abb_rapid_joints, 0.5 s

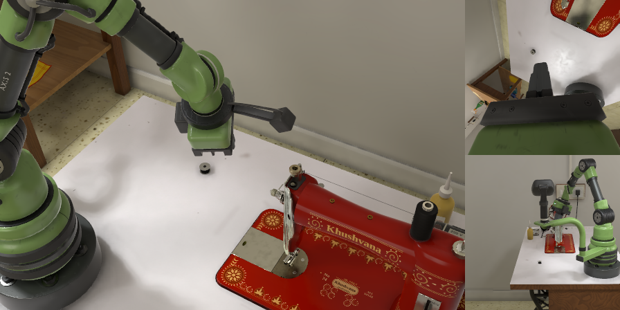R joints 12 24 114 21 46 -31, 305 1 202, 18 32 -93, -27 -89 -36, 0. Camera 200 -637 799, 13 70 -70, 97 -23 -5
MoveAbsJ [11.6,23.9,114.4,21.0,46.4,-31.3], vmax, fine, tool0;
g_MoveTo 0.0;

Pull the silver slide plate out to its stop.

MoveAbsJ [9.0,37.5,122.1,57.5,11.3,-34.3], vmax, fine, tool0;
g_MoveTo 1.4;
